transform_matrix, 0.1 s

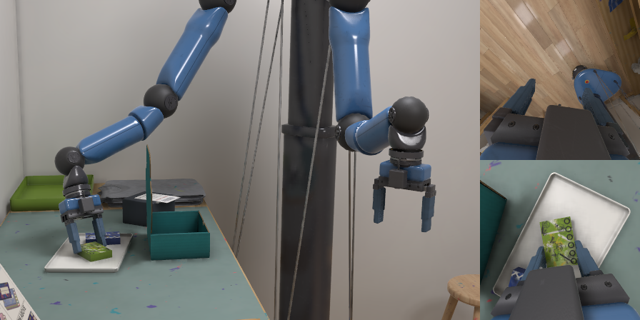R 591 -213 24, 10 42 -90, 97 -24 0, 57. L 363 508 167, 0 0 -100, 0 -100 0, 94. Base. Camera 1618 1006 527, -79 -58 -18, -59 80 2
right matrix: 0.219 0.970 0.103 0.591 0.872 -0.242 0.425 -0.213 0.437 -0.003 -0.899 0.024; gripper: 0.057
left matrix: 1.000 0.001 0.000 0.363 0.001 -1.000 0.000 0.508 0.000 0.000 -1.000 0.167; gripper: 0.094
base: 0.000 0.000 0.000

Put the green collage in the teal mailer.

right matrix: 0.219 0.970 0.104 0.591 0.873 -0.243 0.424 -0.213 0.436 -0.002 -0.900 0.027; gripper: 0.052
left matrix: 1.000 0.001 0.001 0.363 0.001 -1.000 0.000 0.508 0.001 0.000 -1.000 0.167
